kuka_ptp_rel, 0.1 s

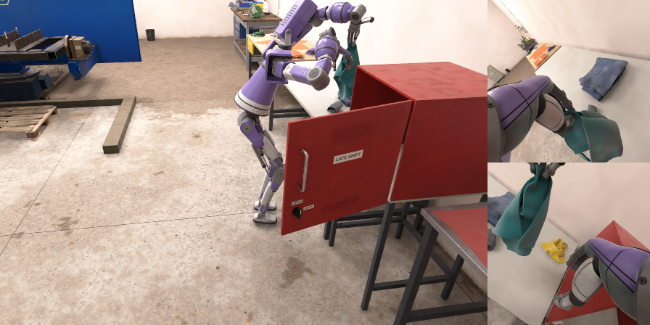R joints 109 59 -42 131 86 -101 50, 399 -178 1223, 5 2 -100, 96 29 6, 62, tips 15 8 125, 21 85 125, 4 85 126, -13 86 122. L joints 164 -9 -132 52 125 -115 119, 502 41 1310, 0 1 -100, -9 -100 -1, 1, tips 13 -42 122, 22 -58 125, 4 -60 126, -12 -53 121. Torso joints 461. Base. Camera -40 -2206 1742, -5 87 -50, 100 6 0

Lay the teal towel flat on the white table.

R: PTP_REL {A1 -0.02, A2 0.11, A3 0.07, A4 0.06, A5 0.08, A6 0.03, A7 -0.01}
R: GRIP(62.2)
L: PTP_REL {A1 0.06, A2 -0.03, A3 0.03, A4 0.05, A5 0.04, A6 -0.02, A7 0.07}
L: GRIP(0.5)
SET_base({forward -0.5, left 2.1, turn_left 0.06})
